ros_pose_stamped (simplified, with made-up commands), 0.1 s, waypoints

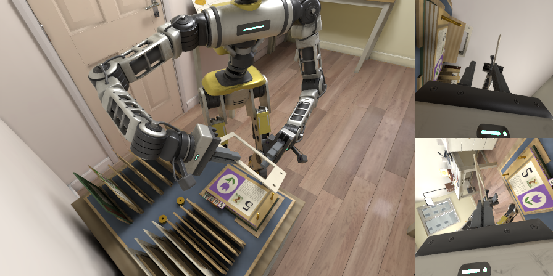R 492 -215 230, 7 85 -53, 5 -53 -85, 3. L 454 -90 125, 58 -77 27, -1 32 95, 36. Base. Camera 804 -340 642, -69 14 -71, 28 96 -7
right_pose: {position: {x: 0.4922, y: -0.2147, z: 0.2301}, orientation: {x: -0.874, y: -0.008, z: -0.042, w: 0.484}}
right_gripper: {position: 0.0025}
left_pose: {position: {x: 0.4538, y: -0.0896, z: 0.1255}, orientation: {x: 0.552, y: 0.243, z: 0.182, w: 0.777}}
left_gripper: {position: 0.0364}
base: {forward: 0.0000, left: 0.0000, turn_left: 0.000}

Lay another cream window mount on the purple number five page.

right_pose: {position: {x: 0.4923, y: -0.2137, z: 0.2309}, orientation: {x: -0.874, y: -0.008, z: -0.039, w: 0.484}}
right_gripper: {position: 0.0000}
left_pose: {position: {x: 0.4568, y: -0.0863, z: 0.1435}, orientation: {x: 0.459, y: 0.262, z: 0.173, w: 0.831}}
